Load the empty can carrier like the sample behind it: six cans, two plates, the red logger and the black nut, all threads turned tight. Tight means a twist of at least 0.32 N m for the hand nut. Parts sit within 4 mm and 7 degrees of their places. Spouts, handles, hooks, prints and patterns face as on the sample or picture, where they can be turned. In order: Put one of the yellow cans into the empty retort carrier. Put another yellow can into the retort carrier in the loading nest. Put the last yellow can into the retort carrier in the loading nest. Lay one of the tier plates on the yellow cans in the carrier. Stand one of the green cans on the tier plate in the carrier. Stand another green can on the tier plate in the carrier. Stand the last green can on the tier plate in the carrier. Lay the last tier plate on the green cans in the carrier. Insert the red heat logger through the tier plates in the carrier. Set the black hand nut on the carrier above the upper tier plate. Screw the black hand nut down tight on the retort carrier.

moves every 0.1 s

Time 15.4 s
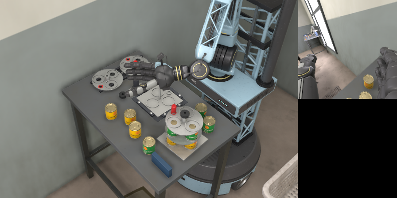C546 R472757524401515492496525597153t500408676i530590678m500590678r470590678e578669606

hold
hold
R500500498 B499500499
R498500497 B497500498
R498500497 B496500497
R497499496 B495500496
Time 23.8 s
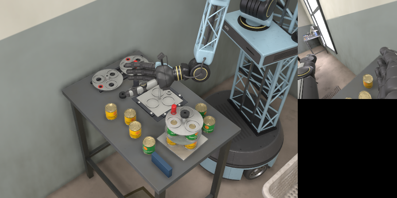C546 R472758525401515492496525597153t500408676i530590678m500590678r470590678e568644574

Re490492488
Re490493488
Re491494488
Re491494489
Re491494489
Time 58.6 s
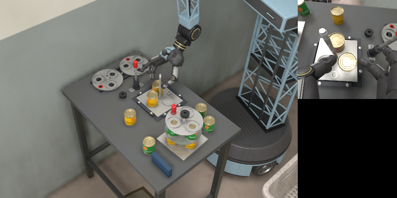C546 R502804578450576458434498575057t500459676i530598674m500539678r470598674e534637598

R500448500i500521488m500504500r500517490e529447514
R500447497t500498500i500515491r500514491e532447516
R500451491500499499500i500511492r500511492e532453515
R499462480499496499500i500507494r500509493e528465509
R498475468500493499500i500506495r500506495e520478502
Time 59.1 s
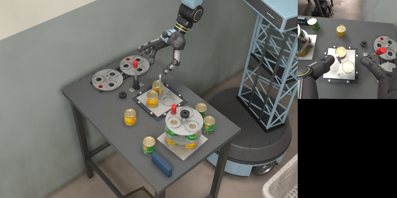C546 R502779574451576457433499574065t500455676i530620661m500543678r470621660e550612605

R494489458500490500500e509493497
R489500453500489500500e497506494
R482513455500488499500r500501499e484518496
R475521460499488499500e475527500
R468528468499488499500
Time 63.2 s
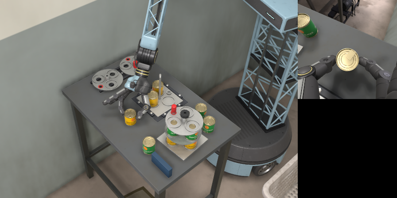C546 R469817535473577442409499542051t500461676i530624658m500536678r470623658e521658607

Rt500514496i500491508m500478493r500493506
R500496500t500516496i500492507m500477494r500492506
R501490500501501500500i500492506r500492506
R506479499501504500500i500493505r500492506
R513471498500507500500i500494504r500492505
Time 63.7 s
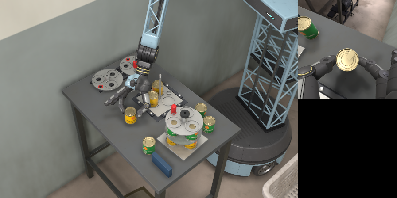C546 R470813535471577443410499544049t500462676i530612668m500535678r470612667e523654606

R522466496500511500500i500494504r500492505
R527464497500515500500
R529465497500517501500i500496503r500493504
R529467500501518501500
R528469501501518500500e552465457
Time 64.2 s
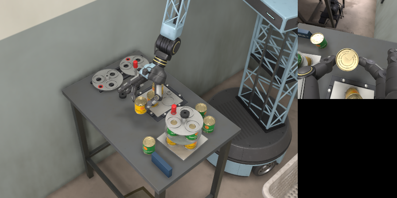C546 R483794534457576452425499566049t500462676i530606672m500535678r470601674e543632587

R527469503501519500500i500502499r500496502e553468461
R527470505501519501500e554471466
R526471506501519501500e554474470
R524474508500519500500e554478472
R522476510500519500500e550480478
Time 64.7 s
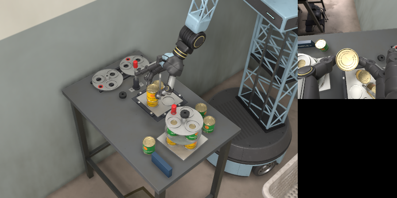C546 R497779537443576469452500588049t500462676i530606672m500535678r470598675e570617571

R521479513501519501500e546483483
R520483516501520501500e544488482
R519489518501520500500e545495477
R519492519501520500500
R518496522501520501500
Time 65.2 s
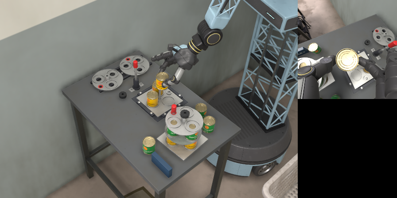C546 R507771547436576491485500599049t500462676i530606672m500535678r470598675e593611562

R517501526501522501500
R515506529501523500500
R512516526501520500500
R509528522501515501500e515535468
R505542515501509501500e493540473
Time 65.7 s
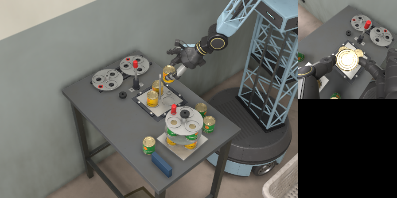C546 R515777560436576514521500598049t500462676i530606672m500535678r470598675e609621548

R502551507501504500500e476542479
R500554503e470543483
R500552501e471542485
R501544500499500500500e476536489
R501534501e481529493
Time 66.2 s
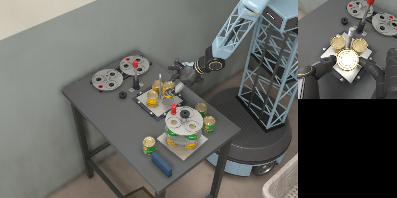C546 R515804562437576517525499597049t500462676i530606672m500535678r470598675e596643538

R500522501e487518497
R500512501e492510499
Re497503500
hold
R500499500
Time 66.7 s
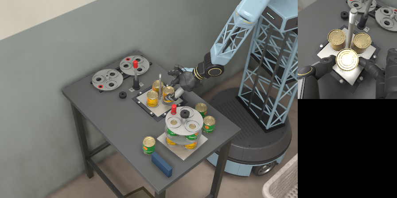C546 R515810562437576516524499597049t500462676i530606672m500535678r470598675e593648537

R500500500
hold
R500501500
R500502499500499500500
R501502499
R501502499500499500500
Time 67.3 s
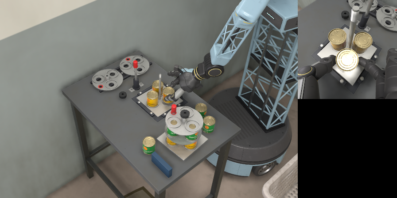C546 R515811562437576516523499597049t500462676i530606672m500535678r470598675e592649537

R501503500
R500504500
R500504500
R500504500
R500504500
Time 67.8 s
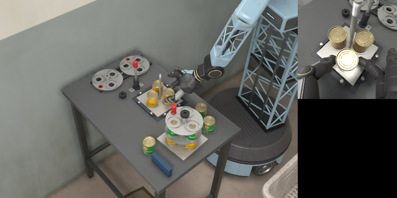C546 R515813562437576515523499597049t500462676i530606672m500535678r470598675e591651536

R500504500
R500504500
R501503501
R500499500
R500499500
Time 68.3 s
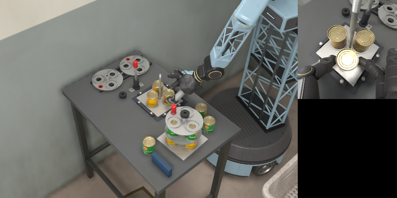C546 R515814562437576515523500597049t500462676i530606672m500535678r470598675e591652536

hold
hold
hold
hold
Rt500509498i500501499m500486497r500499500
Rt500502500i500501500m500497500r500499500
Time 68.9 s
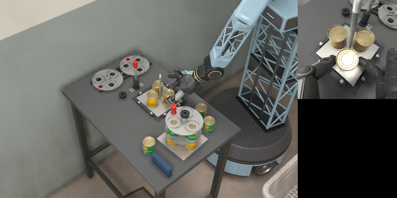C546 R515814562437576515523499597050t500462676i530605672m500535678r470597676e591652536

R500499500t500499500m500501500r500501500
R500497500i500501499r500501500
R500494501t500499500
R500489501t500499500m500500499
R500479503t500496500m500503500
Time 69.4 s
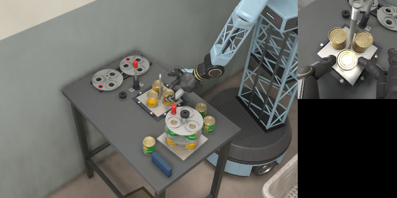C546 R515811562437576515523499597054t500460676i530606672m500537678r470598675e591649537

R500469506500500499500t500493500i500509494m500507500r500512493
R499459511500501497500i500514490r500515491e508459517
R498453516500502496500t500497500m500504500r500516490e509452523
R497451521499502495500i500510492r500514490e507450529
R495454526499502494500i500507494r500512490e504452533
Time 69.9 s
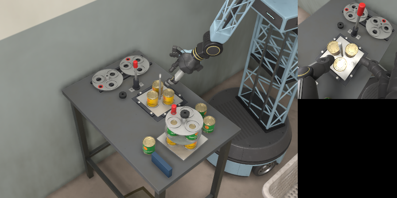C546 R515788570442580516525499597065t500455676i530620661m500543678r470617664e595627548

R493463533499502492500i500505495r500509492e493458536
R491476537498503491500r500506495e482467536
R488491537498503491500i500502498e472480533
R487502535498503491500
R487507533498503491500
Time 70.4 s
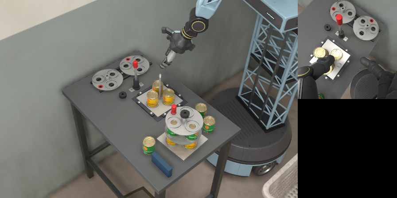C546 R509780588456588515529498596065t500455676i530625657m500543678r470625657e583612567

R486510532498503491500
R485512530498503491500
R482514529498503491500
R479516531497503491500
R475518533497503490500
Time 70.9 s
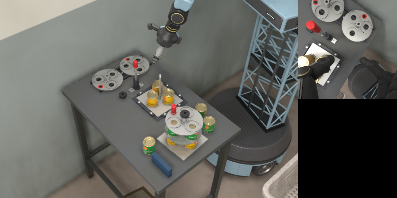C546 R500788605472595514534496594065t500455676i530625657m500543678r470625657e562614583

R470520534496503489500
R466523533496504489500
R462525532496504489500
R459526530496504489500
R461524526496504490500
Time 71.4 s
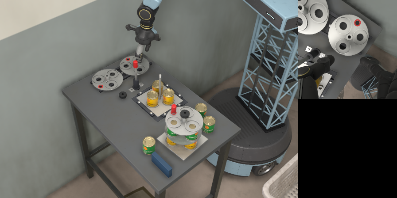C546 R481801622493599509540495592065t500455676i530625657m500543678r470625657e540629596

R465522522496503491500
R473516516497502494500
R482511510498501496500
R491505504
hold
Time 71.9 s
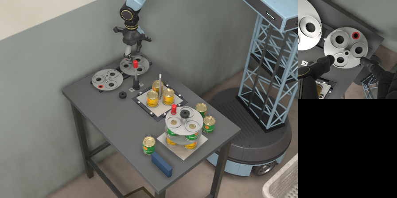C546 R471807628503600505542494591065t500455676i530625657m500543678r470625657e529643602

R499500500
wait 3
Rt500502500m500498500
R500502500t500506500m500494500
R500504500t500509500m500491500
R500505500t500511500m500489500
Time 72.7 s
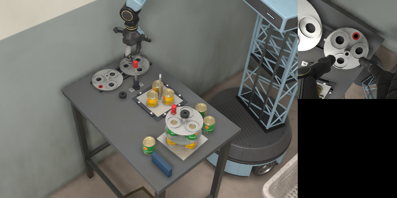C546 R470808628502600505542494591057t500459676i530625657m500539678r470625657e529643602

R500505500t500512500m500489500
R501505500499501500500t500504499i500499501m500494499
R501505500t500501500i500501500m500499500
R500505501500500500500t500502500m500498500
R500505501i500499500m500497500
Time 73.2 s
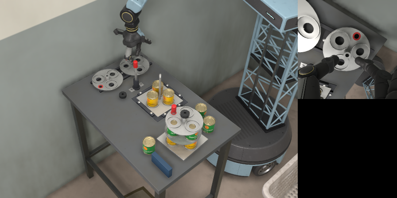C546 R470811628502600505542495590040t500467676i530626656m500530678r470625657e528645603

R501505500t500508498i500496504m500488497r500497502
R501506500t500502500i500500499m500499500r500500499
R500506500t500503499i500502498m500496499r500500499
R500507500t500499501i500503497m500505502r500503498
R500508500m500503501
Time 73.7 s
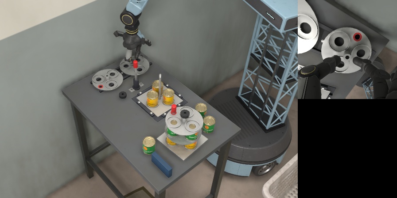C546 R471814628502600505542495591030t500471675i530623658m500524677r470624657e526648603

R501508501i500501499
R501507500
R500504500
R500501500
hold
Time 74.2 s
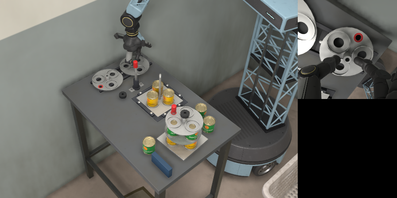C546 R471817628502600505542495591033t500470676i530624657m500527678r470625657e525650604

hold
R500500500t500502500m500499500
R500501500t500505500m500495500
R500501501
R500501501t500505500m500495500
R500501500t500505500m500495500
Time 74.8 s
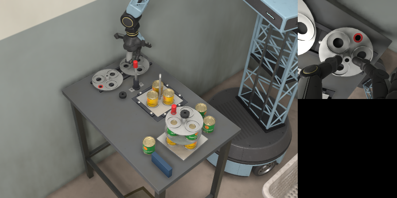C546 R471818628502600505542495591023t500475676i530624657m500522678r470625657e525650604

R500501500t500505500m500495500
R500501500t500505500m500495500
R500501500t500499500m500495500
Rt500509497i500497502m500487495r500498502
Rt500518492i500494505m500473487r500495505
Rt500527488i500492506m500462479r500492507
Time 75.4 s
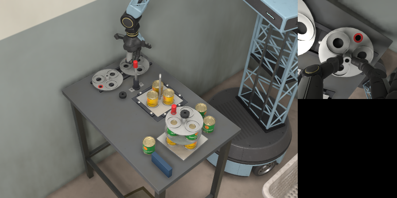C546 R471818628502600505542495591015t500479675i530621660m500517678r470622659e525650604

R500500500i500492506m500464480r500492507
R500499500i500492506m500463479r500492506
R500495500i500492505r500491506
R501490500500501500500i500492505r500493505
R505481498500503500500i500492505r500492505
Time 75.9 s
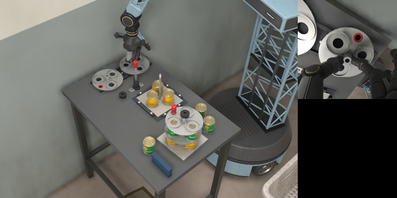C546 R471816628502600505543495590014t500480675i530609668m500517678r470610669e526649604

R510473494500506500500i500493504r500492505
R518465489500511500500i500494504
R525462484500516500500i500494504r500495503
R529462480500520500500i500494503r500496502
R530463477500522499500i500493504
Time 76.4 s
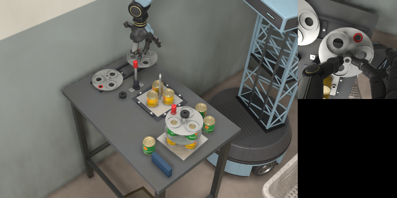C546 R483797620503600503566496575014t500480675i530599674m500517678r470601674e537633596

R530463473500523499500
R528463471501524499500i500496502r500497501
R526464469501525499500
R523466466500526499500
R520469463500527499500r500497501
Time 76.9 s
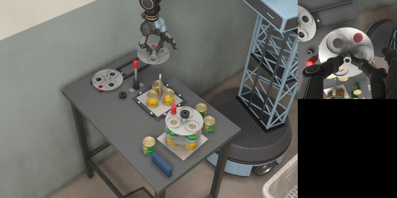C546 R497779604505600501593495537014t500480675i530594676m500517678r470597675e558619581

R518473459500528499500
R515480454500529500500
R511487454500529500500
R506494464500522499500
R502499476500514499500
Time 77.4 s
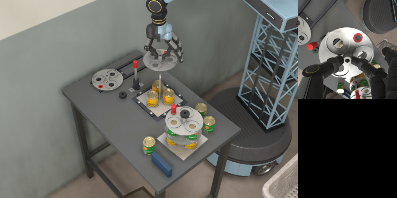C546 R503771582505600499599495491014t500480675i530594676m500517678r470595676e576617566

R500502484500510500500
R500502484500510500500e513516476
R501502484500510500500e522532459
R500501484500508500500e528541453
R500501489500505500500e522535465
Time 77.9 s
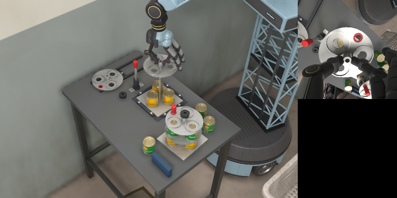C546 R503772574505600499596494474014t500480675i530594676m500517678r470595676e585630550

R500501495500504500500e514525477
R499501497e511520483
R499501496500502501500e511522483
R500501496500503500500e512526481
R500501497500503500500e512530481
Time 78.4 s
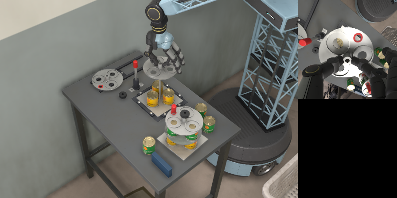C546 R503773571505600498595494468014t500480675i530594676m500517678r470595676e592643540

R499501496500502500500e513533481
R499501496500502500500e514535481
R500501498500503500500e515545479
R500502500500503500500e514556479
R500501497e515561481
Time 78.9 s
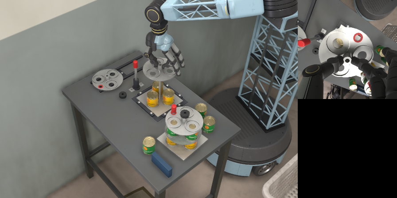C546 R503774570505600498593494464014t500480675i530594676m500517678r470595676e600666529

R500500494e515561485
R500500496499501501500e512556490
Re508547494
R500500501e503527498
Re500510499
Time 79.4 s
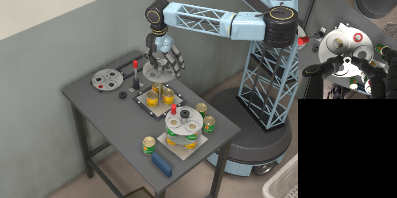C546 R503775568505600498593495463014t500480675i530594676m500517678r470595676e605692524

hold
hold
R500503499500498500500
R499502495500496500500
R500503494500496500500
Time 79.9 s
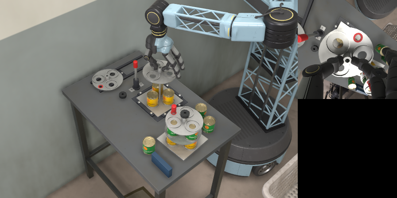C546 R503775567505600498594495467014t500480675i530594676m500517678r470595676e605693524

R501503495500497500500
hold
R500500499
hold
hold
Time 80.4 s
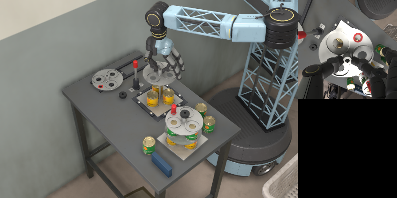C546 R503776566505600498595495468014t500480675i530594676m500517678r470595676e606693524

hold
R500500501
R500502501
R500504500
R500505500
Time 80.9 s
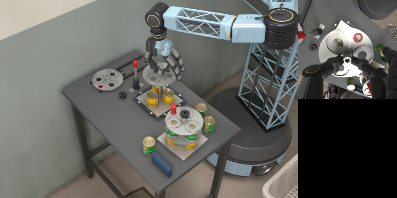C546 R503778566505600498595495468014t500480675i530594676m500517678r470595676e606693524

R500504500
R500504500
hold
hold
hold
hold
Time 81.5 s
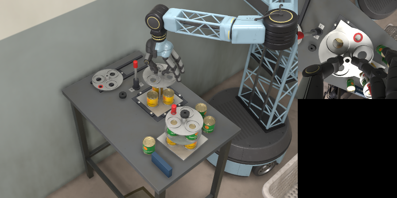C546 R503779566505600498595495468014t500480675i530594676m500517678r470595676e606694524

R500504501e500506500
R500512501
R500521500e498514499
R500527500e499518501
R501533500e500520501
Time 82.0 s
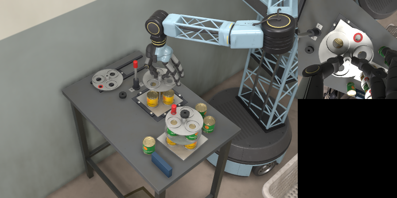C546 R503788566505600498595495468014t500480675i530594676m500517678r470595676e605700524

R501533500e497516502
R501529501e497515502
R500523501e498515502
R500516501
R500510501
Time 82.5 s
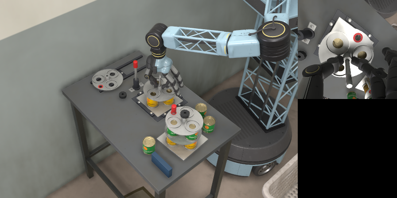C546 R503803566505600498595495468014t500480675i530594676m500517678r470595676e604708525

R500505500
R500502500
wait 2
R500502500t500513495m500480491
R500501500t500499500m500499500
Rm500501500
R501500500500499500500t500499500
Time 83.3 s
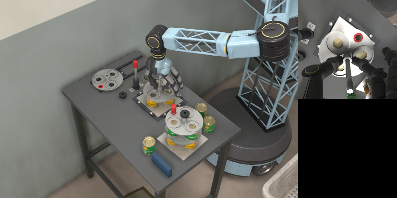C546 R503804566505600498595495469018t500478675i530594676m500519678r470595676e604708525

R501500501500497500500t500499500
R500500501500494500500m500500499
R500501500500493500500t500497500m500503500e501503500
R500501500500493500500t500496500
R500500500500495500500m500503500
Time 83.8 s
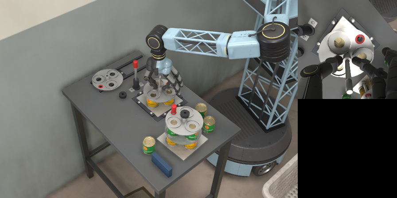C546 R503804566505600498598495479023t500476675i530594676m500522678r470595676e605709525

Rt500497500m500501500
hold
hold
Ri500530481m500499500r500530481
Rt500503500m500496500
Rt500503501i500525483
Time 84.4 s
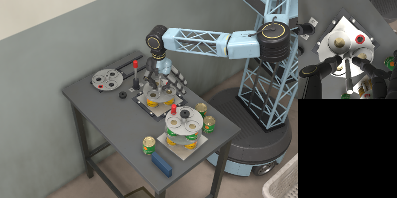C546 R503804566505600498598495480023t500475675i530620661m500521678r470621661e605709525

Rt500503501m500496501
Rt500504500m500496500
Rt500505500m500501500
Rt500501500m500498499
Rt500504499i500498502m500490497r500499500
